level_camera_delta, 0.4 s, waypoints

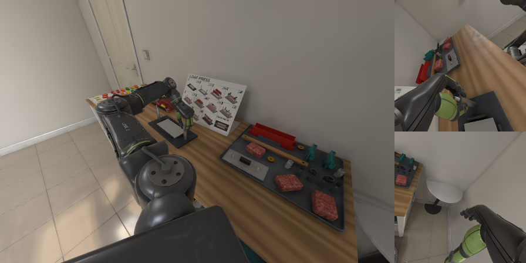R 340 135 -272, 0 100 0, 94 0 33, 96, tips 15 -12 123, 21 106 124, 4 106 125, -13 107 122, -28 104 102. L -65 406 569, -1 100 1, -83 -2 55, 10, tips 16 -32 124, 24 -57 125, 6 -56 125, -10 -43 56, -22 -42 51. Base. Head 71 37. Camera 500, 0 60 80, 100 0 0

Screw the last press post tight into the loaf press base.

R500500502500500500500 L502502502500473501512t499507500i500492500m500492500r500501502l500500502 B500500500
